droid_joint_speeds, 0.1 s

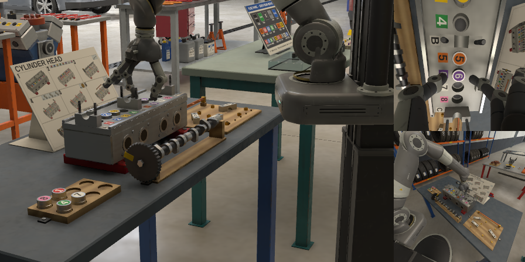R joints 17 33 -15 100 -1 53 -28, 566 -276 171, 7 -1 -100, 90 -43 7, 50, tips 0 -40 176, 30 122 159, 0 33 178, -30 124 157. Torso joints 806. Base. Camera 327 1646 614, 3 -96 -29, -100 -3 -1

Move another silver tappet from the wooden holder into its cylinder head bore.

[-0.39, -0.28, -0.10, 0.05, -0.19, 0.26, 0.47, 0.70, 0.000, 0.026, 0.000, 0.000, 0.000, 0.000, 0.000, 0.000, 0.000, 0.000, 0.000, 0.000, 0.000, 0.000, 0.000, 0.00]
